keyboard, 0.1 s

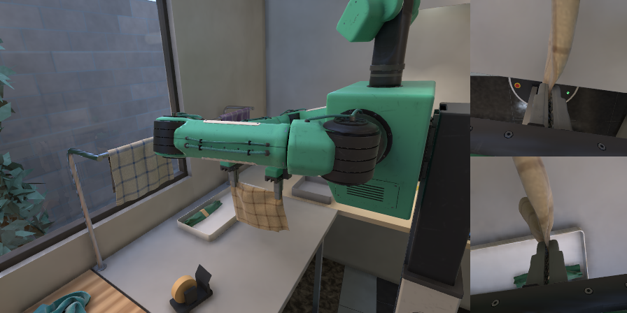R -25 463 957, 0 100 -1, -61 -1 -79, 3. L 133 463 841, 0 100 -1, 60 1 80, 3. Base. Camera 730, -2 34 94, 100 5 0

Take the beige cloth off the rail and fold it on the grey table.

R> f2 s1 q1 x3 L> f2 x2
